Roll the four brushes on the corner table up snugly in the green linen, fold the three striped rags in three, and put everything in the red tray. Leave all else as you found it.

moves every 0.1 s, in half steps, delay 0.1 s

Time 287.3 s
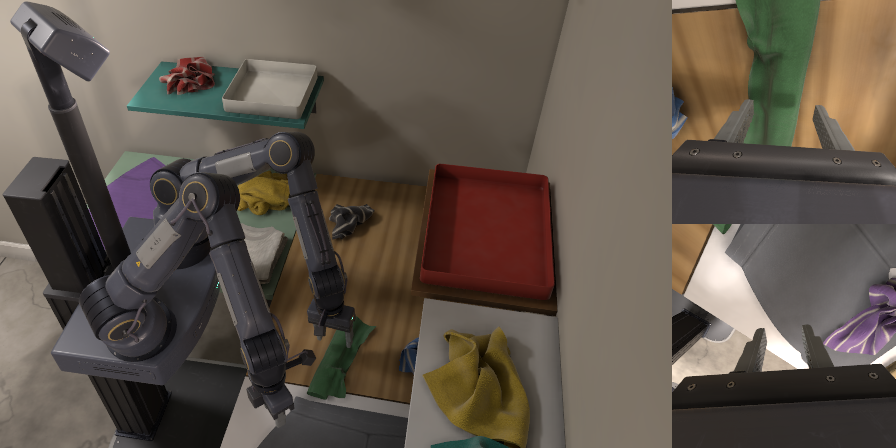C544 R457802416500600500554500416041e429699474 L487835486506600498406506533069e462721538

hold
L497506499500500500497
L497522495
L496532493500500500493
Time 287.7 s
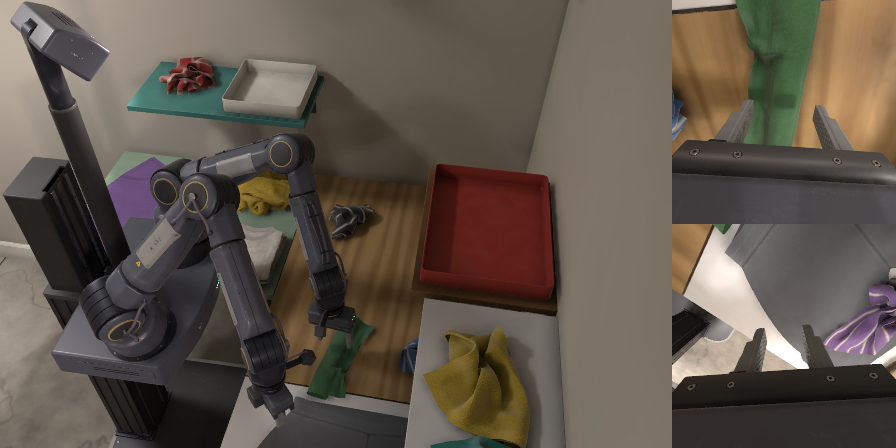C544 R457802416500600500555500416041e429699474 L487836486506600498406506533069e462722538

L497534490
L499528494
L498522497500500500500
L498518501
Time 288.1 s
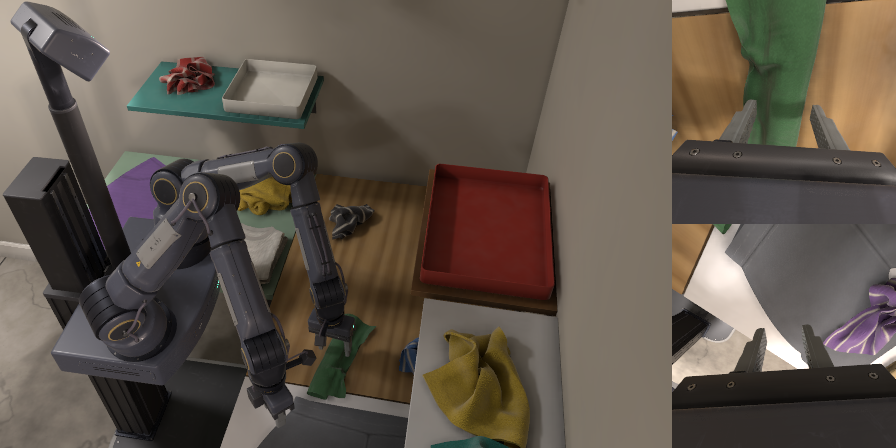C544 R457802416500600500555500416041e429699474 L487843484505600498406506533062e464726535

L498516501
L498516501
L498516501
L498512501
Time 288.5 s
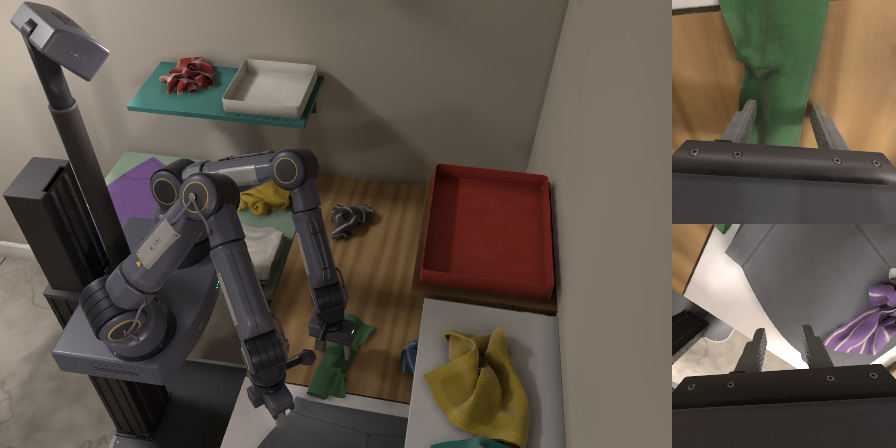C544 R457802416500600500555500416041e429699474 L487847484505600498406505533062e464729533

hold
hold
L498498501500500500492
hold
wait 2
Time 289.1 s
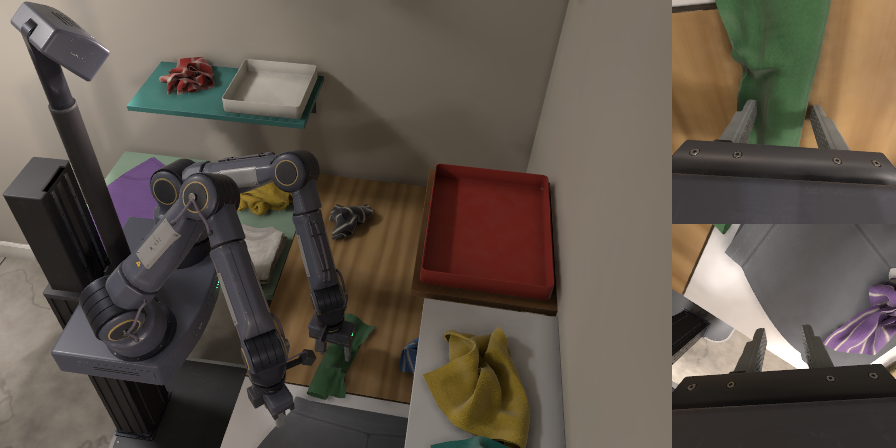C544 R457802416500600500555500416041e429699474 L487848484505600498406505533062e465730533

hold
hold
L498500501500500500495
hold
L498498501500500500492
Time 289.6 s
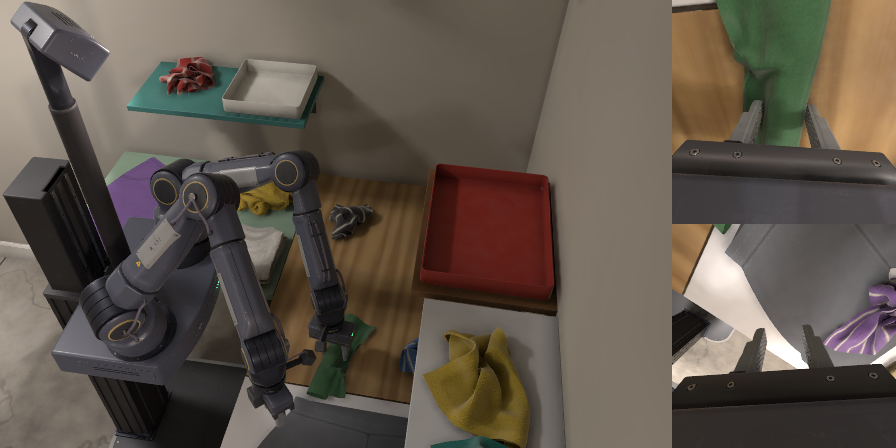C544 R457802416500600500555500416041e429699474 L487849484505600498406505533049e465730533

hold
hold
hold
L497500499500500500495
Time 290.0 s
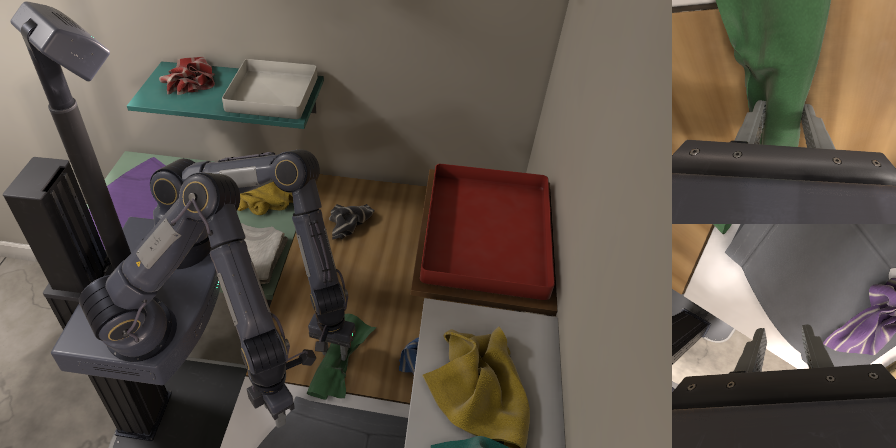C544 R457802416500600500555500416041e429699474 L487848484505600499406505533041e465730533

hold
L498498501500500500494
hold
hold
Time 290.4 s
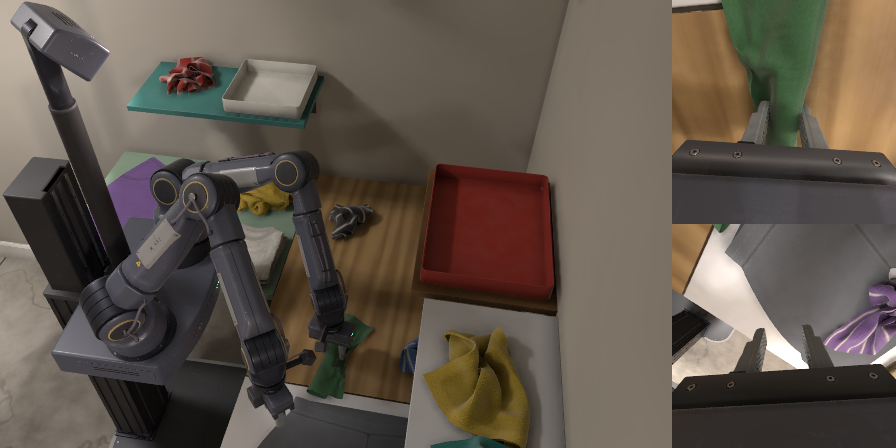C544 R457802416500600500555500416041e429699474 L487848484505600499406505533031e465730533

hold
L498500501500500500494
hold
L500498500500500500494
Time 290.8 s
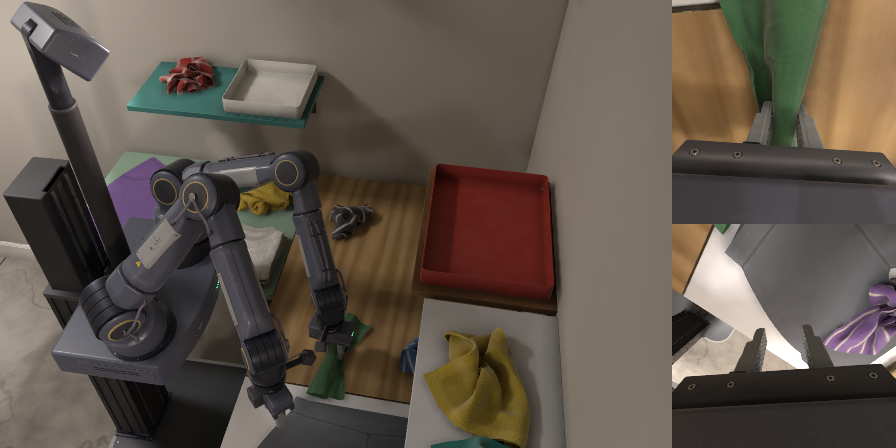C544 R457802416500600500555500416041e429699474 L487849484505600499406505533025e465731533

hold
L497500499
hold
L498498501500500500493
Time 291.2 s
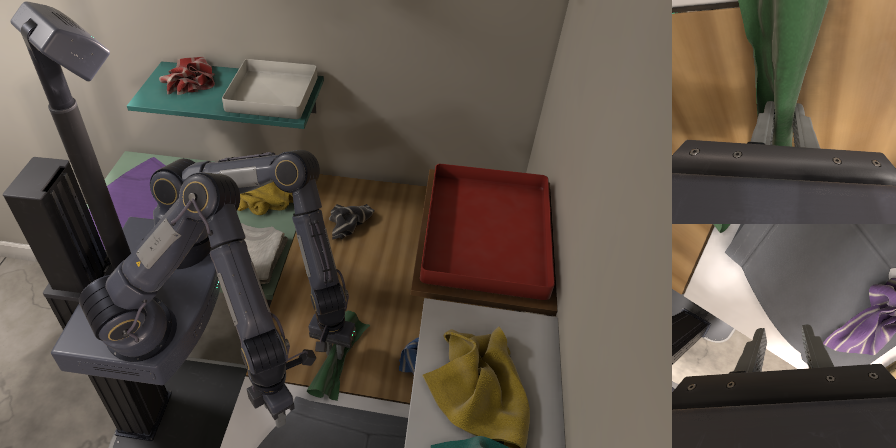C544 R457802416500600500555500416041e429699474 L487849484505600499406505533019e465731533

hold
hold
L498500501
L498500501500500500493
